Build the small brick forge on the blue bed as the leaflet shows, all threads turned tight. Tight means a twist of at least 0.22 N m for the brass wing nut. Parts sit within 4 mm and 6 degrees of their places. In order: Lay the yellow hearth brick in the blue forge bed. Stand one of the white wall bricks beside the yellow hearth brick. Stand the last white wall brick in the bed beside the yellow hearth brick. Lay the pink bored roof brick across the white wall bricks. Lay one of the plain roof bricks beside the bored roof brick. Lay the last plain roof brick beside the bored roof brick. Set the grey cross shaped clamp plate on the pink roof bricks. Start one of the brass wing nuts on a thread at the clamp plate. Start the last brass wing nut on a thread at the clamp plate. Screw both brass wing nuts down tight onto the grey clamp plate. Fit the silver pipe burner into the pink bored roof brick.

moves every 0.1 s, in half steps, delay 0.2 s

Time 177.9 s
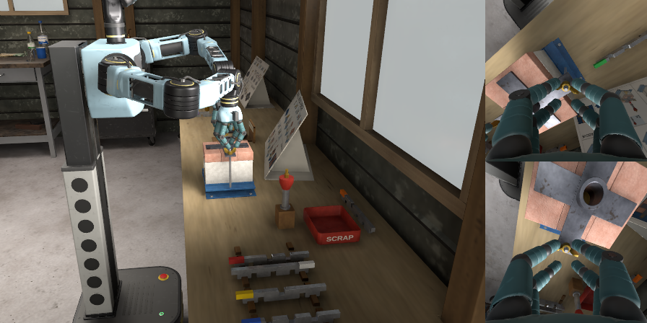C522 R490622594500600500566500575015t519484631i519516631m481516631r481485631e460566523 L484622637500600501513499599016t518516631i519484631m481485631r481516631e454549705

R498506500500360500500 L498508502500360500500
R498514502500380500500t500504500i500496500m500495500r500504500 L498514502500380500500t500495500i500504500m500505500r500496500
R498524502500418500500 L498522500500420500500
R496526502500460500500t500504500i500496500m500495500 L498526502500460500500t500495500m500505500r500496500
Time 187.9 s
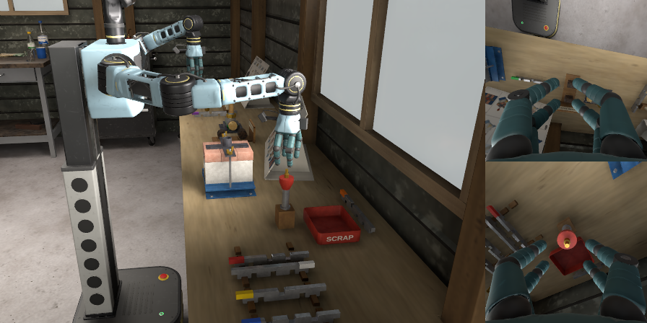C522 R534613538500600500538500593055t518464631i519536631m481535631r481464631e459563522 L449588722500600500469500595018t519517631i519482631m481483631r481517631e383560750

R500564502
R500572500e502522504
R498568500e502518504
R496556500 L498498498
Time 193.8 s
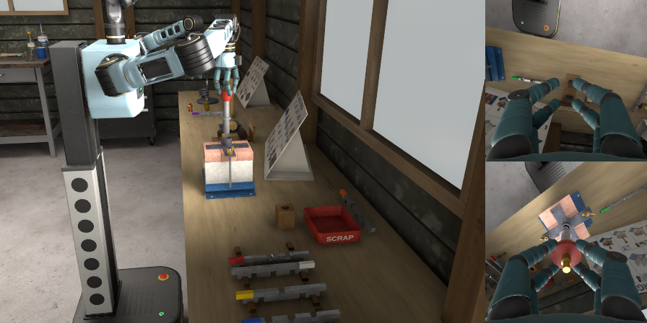C522 R487581615500600500538500593023t520481630i519520631m481517630r481484630e468542543 L449587722500600500469500595018t519517631i519482631m481483631r481517631e384560750

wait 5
R496496494
hold
hold
R498498496i501455469m501460472r501539474
Ri501455469m501460472r501539474
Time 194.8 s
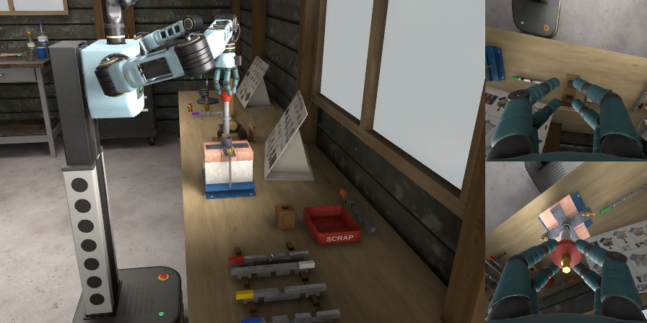C522 R487581615500600500538500593023t520481630i519520631m481517630r481484630e468542542 L449587722500600500469500595018t519517631i519482631m481483631r481517631e384560750

Ri501455469m501460472r501539474
Ri501455469m501460472r501539474
R498500498i501455468m501460472r501539474
R498504500i501455468m501460472r501539474
R500510500502500500500i501455468m501460472r501539474
R500516500i501455468m501460472r502539474
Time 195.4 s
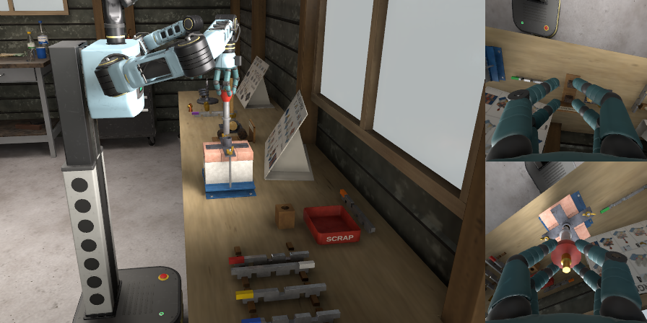C522 R488582615500600500538500593023t520481630i519520631m481517630r481484630e468542542 L449587722500600500469500595018t519517631i519482631m481483631r481517631e384560750

R500524498i501455468m501460472r502539474
R498534498i501455468m502460472r502539474
R498542496i501455468m502460472r502539474
R498548496i501455468m502460472r502539474
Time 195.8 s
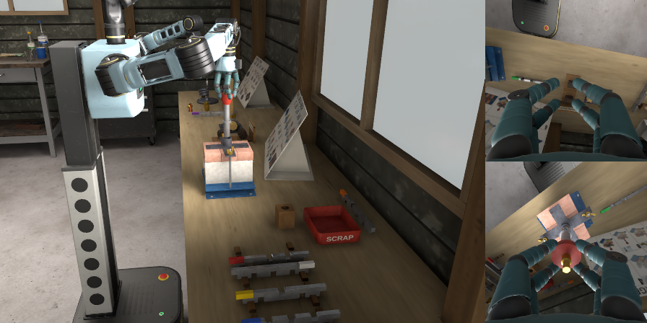C522 R488587615500600501538499593023t520481630i519520631m481517630r481484630e468544542 L449587722500600500469500595018t519517631i519482631m481483631r481517631e384560750

R498550498i502455468m502460472r502539474e502516494
R498548498i502455468m502460472r502539474
R496544498i502455468m502460472r502539475
R496536496i502455468m502460472r502539475
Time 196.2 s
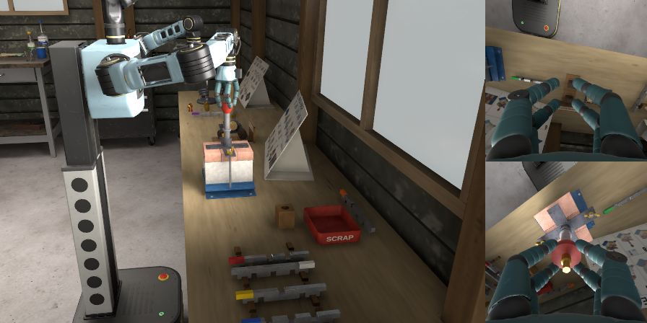C522 R488595615500600501538499593023t520481630i519520631m481517630r481484630e469547541 L449587722500600500469500595018t519517631i519482631m481483631r481517631e384560750

R498526498i502455468m502460472r502539475
R498514498i502455468m502460472r502539475
Ri502455468m502460472r502539475
Ri502455468m502460472r502539475
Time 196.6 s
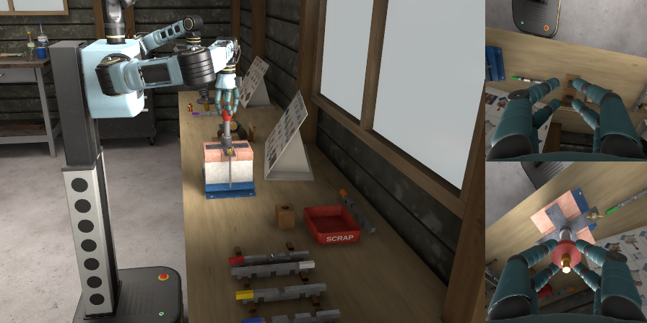C522 R488599615500600501538499593023t520481630i519520631m481516630r481483630e469549541 L449587722500600500469500595018t519517631i519482631m481483631r481517631e384560750

Ri502455468m502460472r502539475
Ri502455468m502460472r502539475
Ri502455468m502460472r502539475
Ri502455468m502460472r502539475
Ri502455468m502460472r502539475
Ri502455468m502460472r502539475
R498504496t499523490i502463478m502468481r502531483
Rt499508497i501486495m501488495r501511496
R498502496t500499500i500501500m500501500r500499500
Rt500497500i500503500m500503500r500497500
R500500498t500495500i500505500m500504500r500495500
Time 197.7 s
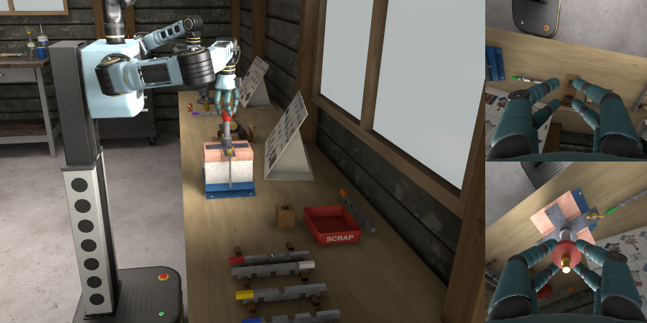C522 R488600615500600501538499593026t520480630i519521631m481518630r481482630e469549541 L449587722500600500469500595018t519517631i519482631m481483631r481517631e384560750

R498498498t499488500i500510500m500514500r500486500
R498492498t499487501i500511500m500516500r500484501
R496474496t499492501i500507500m500511500r500489501
R496450490500498498500t499499500i500502500m500504500r500496500
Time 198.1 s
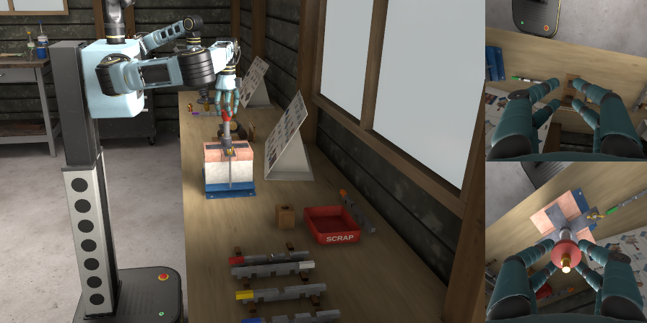C522 R488599615500600501538499593044t519469630i519530631m481528631r481472630e469549541 L449588722500600500469500595018t519517631i519482631m481483631r481517631e384560750

R492422474500494498500t499502500
R487404450500490500500r500501500
R479412414500486500500e461472435
R470432380500480500500t500494500i500506500m500506500r500494500
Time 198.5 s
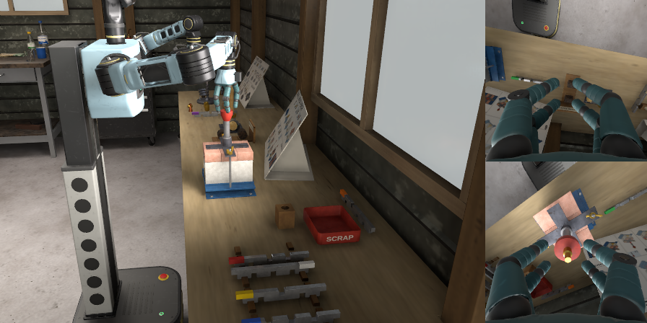C522 R487591613501600501536499593049t518468631i519532631m481532631r481468631e467546538 L449588722500600500469500595018t519517631i519482631m481483631r481517631e384560750

R464468357498476500500t500489500i500511500m500511500r500489500
R462496345498472502500
R462518343498472502500
R464528347496474502500
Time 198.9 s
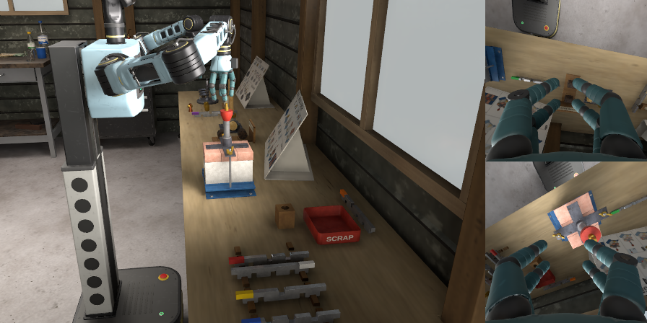C522 R482581592501600502524498597064t518459631i519540631m481540631r481460631e457546522 L449587722500600500469500595018t519517631i519482631m481483631r481517631e384560750

R466530361496476500500
R468528376496478500500
R472522402498482500500
R479516424498486502500
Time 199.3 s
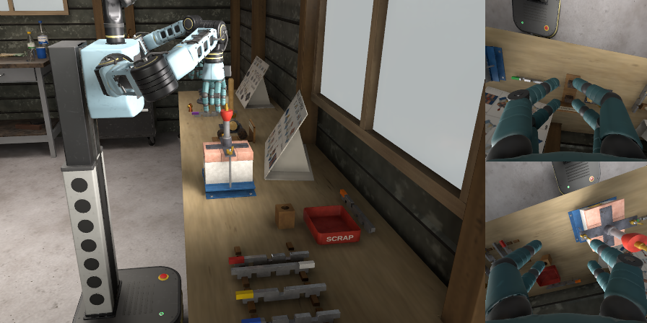C522 R478585571501600501511499599069t518457631i519543631m481543631r481457631e439553506 L449587722500600500469500595018t519517631i519482631m481483631r481517631e384560750

R485512450
R492506472
R496502488498498500500
hold
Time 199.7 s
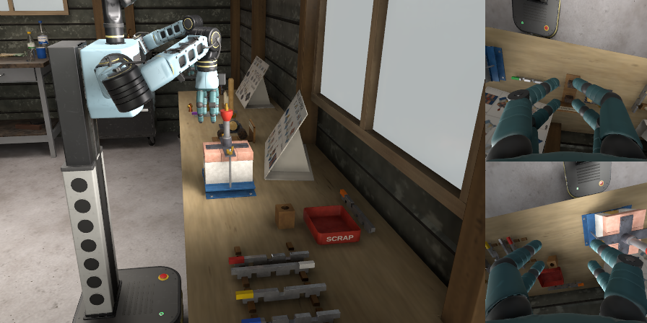C522 R475588559500600501504499600069t518457631i519543631m481543631r481457631e430556501 L449587722500600500469500595018t519517631i519482631m481483631r481517631e384560750

R498500498
hold
hold
hold
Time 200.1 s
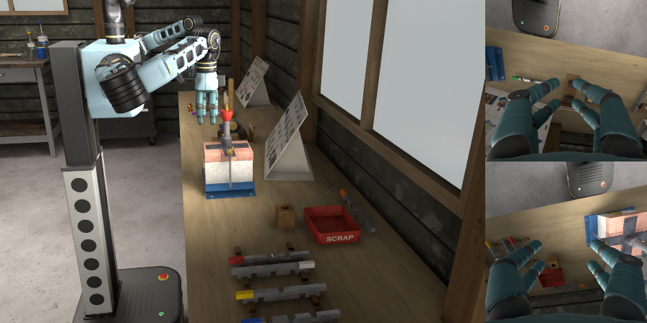C522 R475588559500600500503500600069t518457631i519543631m481543631r481457631e430556501 L449587722500600500469500595018t519517631i519482631m481483631r481517631e384560750

hold
R498500500
hold
hold
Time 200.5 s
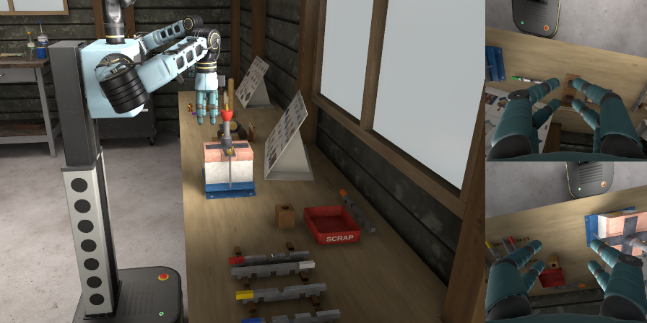C522 R475588558500600500503500600069t518457631i519543631m481543631r481457631e430556501 L449587722500600500469500595018t519517631i519482631m481483631r481517631e384560750

hold
hold
hold
hold
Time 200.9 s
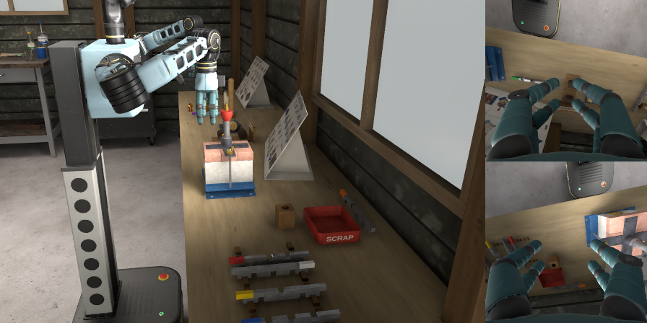C522 R475588559500600500503500600069t518457631i519543631m481543631r481457631e430556501 L449587722500600500469500595018t519517631i519482631m481483631r481517631e384560750

done
